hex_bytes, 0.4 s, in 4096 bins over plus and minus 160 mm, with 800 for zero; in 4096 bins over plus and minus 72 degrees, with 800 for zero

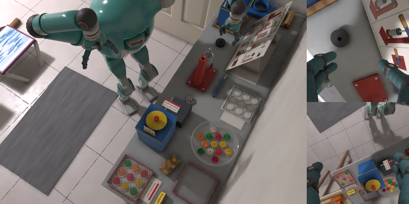R -249 993 695, 0 100 0, 82 0 57, 126, tips 0 -75 146, 12 74 147, -12 74 147. L 393 1305 1035, -1 100 0, 53 0 -85, 77, tips 0 47 146, 12 -47 147, -12 -46 147. Base. Camera 1440, -2 90 44, 100 2 0

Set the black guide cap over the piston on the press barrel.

80080080080080080000080080080080080080080080080091255EABD800801765624800800800800800800800800800800800800
